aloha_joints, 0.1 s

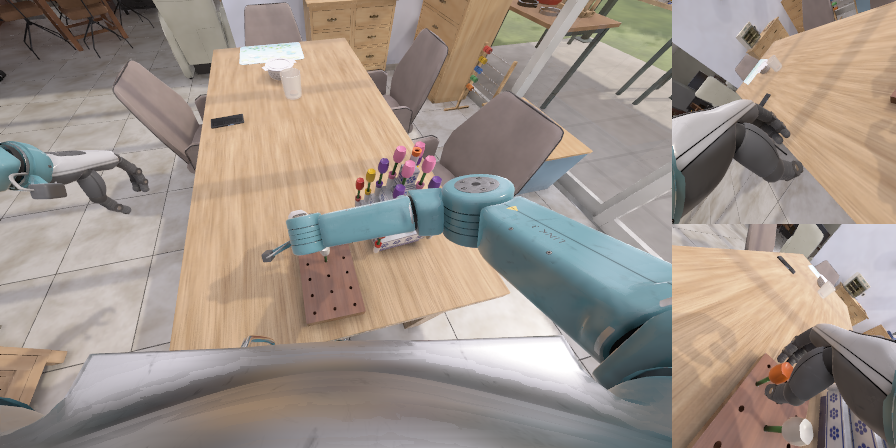R joints 68 3 -103 90 25 -74 90, 421 82 119, 0 0 -100, 97 22 0, 39, tips 15 20 124, 21 73 125, 4 74 126. L joints 52 93 -52 123 71 -52 32, 419 401 319, 0 0 -100, -99 10 0, 41, tips 15 -19 124, 21 -75 126, 4 -75 125. Torso joints 389. Base. Head -2 57. Camera 112 -3 672, 54 -2 -84, -4 -100 0
[0.906, 1.620, -0.912, 2.143, 1.231, -0.915, 0.556, 0.43, 0.015, -0.019, 0.124, 0.021, -0.075, 0.126, 0.004, -0.075, 0.125, 1.179, 0.045, -1.793, 1.567, 0.435, -1.291, 1.572, 0.40, 0.015, 0.020, 0.124, 0.021, 0.073, 0.125, 0.004, 0.074, 0.126, 0.389, 0.000, 0.000, 0.000, -0.035, 0.999]

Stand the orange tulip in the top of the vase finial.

[0.906, 1.620, -0.912, 2.144, 1.231, -0.915, 0.557, 0.44, 0.015, -0.019, 0.124, 0.021, -0.076, 0.126, 0.004, -0.076, 0.125, 1.173, 0.045, -1.796, 1.560, 0.428, -1.284, 1.573, 0.40, 0.015, 0.020, 0.124, 0.021, 0.073, 0.125, 0.004, 0.074, 0.126, 0.389, 0.000, 0.000, 0.000, -0.036, 0.999]
